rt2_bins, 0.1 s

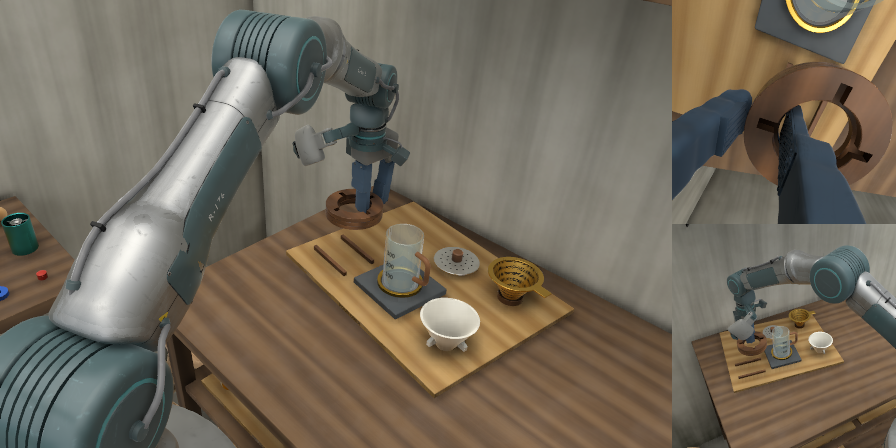R 691 280 140, 0 0 -100, -100 9 0, 29. Base. Camera -36 -382 757, 58 59 -56, 72 -69 2

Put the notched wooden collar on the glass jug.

0 127 128 128 128 128 128 254 128 128 128
